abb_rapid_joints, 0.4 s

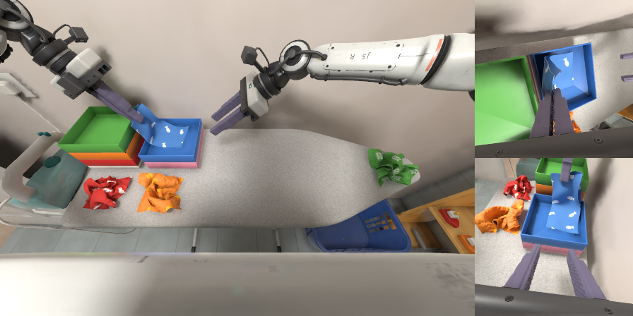R joints 99 27 -108 87 -43 41 127, 503 65 1009, 0 74 -67, 100 1 0, 50. L joints 84 59 -72 80 -70 93 -159, 506 298 1025, -2 -45 -89, -4 -89 45, 3. Torso joints 383. Base. Head 0 55. Camera 142 0 1341, 57 0 -82, 0 -100 0
T_ROB_R: MoveAbsJ [99.5,26.8,-107.8,87.4,-43.5,40.5,126.7], vmax, fine, tool0;
T_ROB_R: g_MoveTo 50.0;
T_ROB_L: MoveAbsJ [84.0,58.7,-71.9,79.8,-69.9,92.8,-159.0], vmax, fine, tool0;
T_ROB_L: g_MoveTo 3.2;
Set_torso [382.7];
Set_base [0.0,0.0,0.0];
Set_head [0.0,54.9];

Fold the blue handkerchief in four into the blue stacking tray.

T_ROB_R: MoveAbsJ [99.1,24.8,-107.8,86.6,-43.5,38.9,127.8], vmax, fine, tool0;
T_ROB_L: MoveAbsJ [83.4,59.6,-71.2,78.3,-68.3,93.0,-161.1], vmax, fine, tool0;
T_ROB_L: g_MoveTo 6.0;
Set_base [0.2,0.0,0.0];
